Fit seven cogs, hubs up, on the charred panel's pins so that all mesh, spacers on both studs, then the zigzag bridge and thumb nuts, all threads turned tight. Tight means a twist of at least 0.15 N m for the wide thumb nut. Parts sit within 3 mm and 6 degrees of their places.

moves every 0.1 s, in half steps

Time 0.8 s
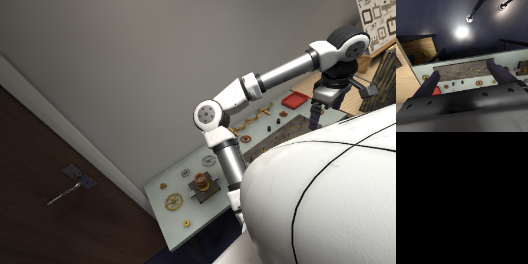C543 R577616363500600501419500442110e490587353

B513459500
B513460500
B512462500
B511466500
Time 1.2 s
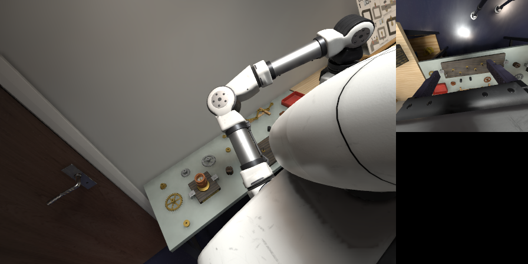C543 R587617377500600500419500442110e500587367

B509472501
B507479501
B504488500
hold
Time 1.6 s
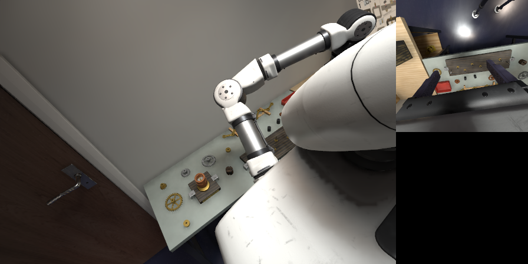C543 R592617384500600500419500442110e506587375

hold
hold
hold
hold
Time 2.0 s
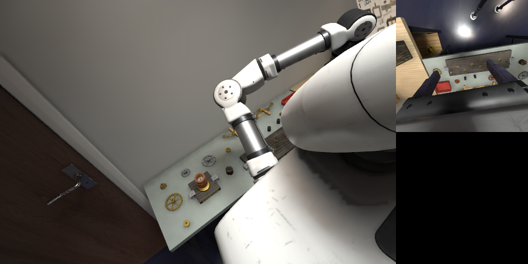C543 R592616383500600500419500442110e506587375

R497512515500500500460
R492528531500500500460
R486548557500502500460
R482562571
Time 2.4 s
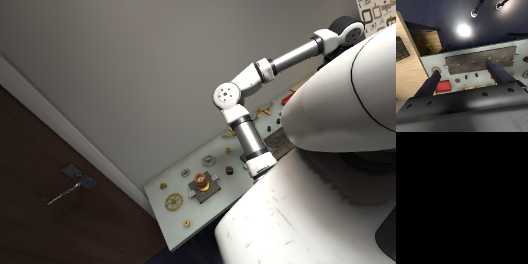C543 R590623391500600500418500442099e505590376

R478570583500502500460
R478574588500502500460
R478576588500502500460
R478576588500500500466
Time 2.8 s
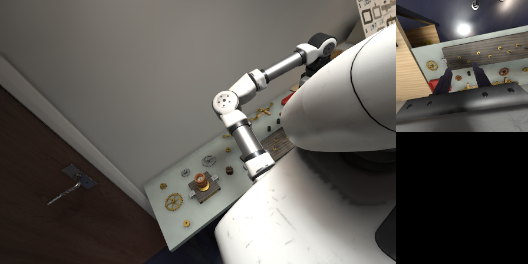C543 R585638409500600499418499443041e502600379

R478576588
R479576589501502498500
R479576589
R478576591503502500500
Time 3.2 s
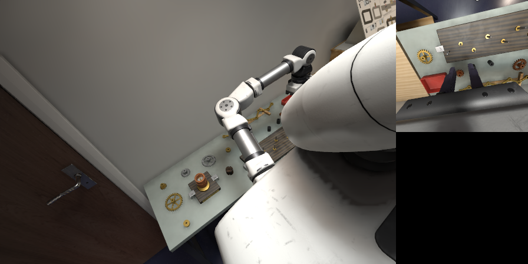C543 R581654427500600499417500444029e502609382

R478576588502502501500
R479574586
R481568576
R484558565503502500500
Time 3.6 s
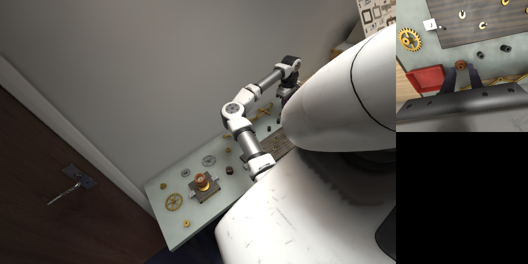C543 R576668443500600499417499445029e506617385

R491542543
R496528522
R500512507
R500504503500500500500
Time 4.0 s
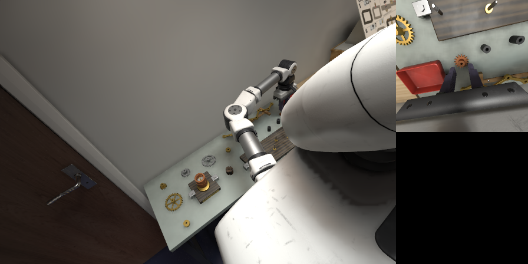C543 R575673448500600500416500445029e508621386

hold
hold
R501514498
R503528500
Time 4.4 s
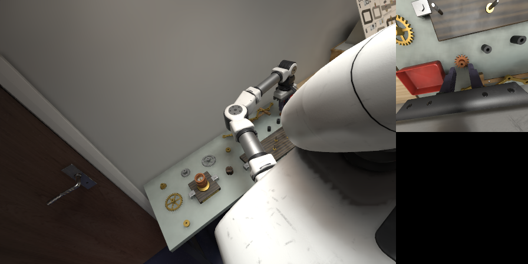C543 R575675448500600500416500445029e509621386

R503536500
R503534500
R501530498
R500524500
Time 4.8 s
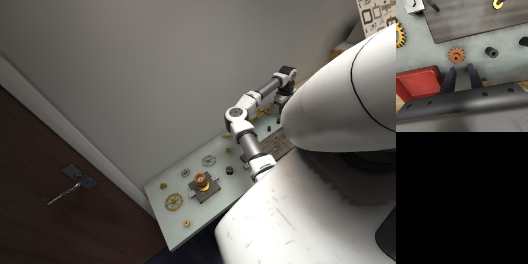C543 R576682448500600500416500445029e509624387

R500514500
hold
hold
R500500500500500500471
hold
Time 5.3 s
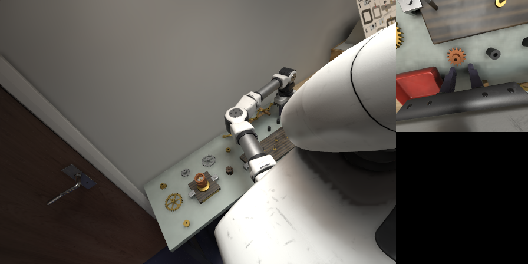C543 R576683448500600500416500445029e509625387

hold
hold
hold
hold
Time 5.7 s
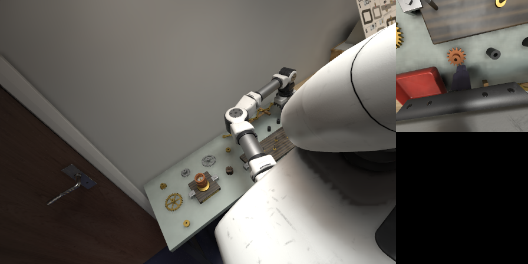C543 R576683448500600500416500445000e509625387

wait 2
R500486500500500500529
R502472497
R514470488
R524480478
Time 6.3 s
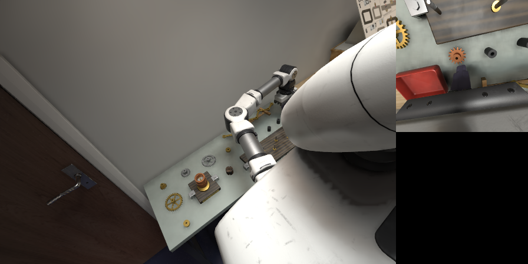C543 R577679447500600500416500445003e509623386

R526490475
R521496478
R512500487
hold
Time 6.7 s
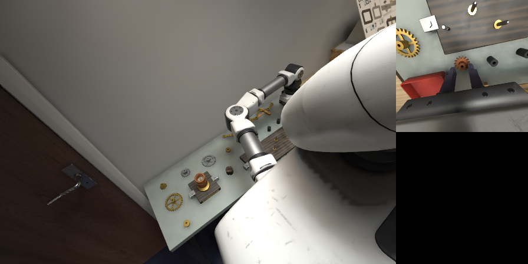C543 R581678442500600500416500445029e510622387

hold
hold
R500510500
R500522500
R500526500
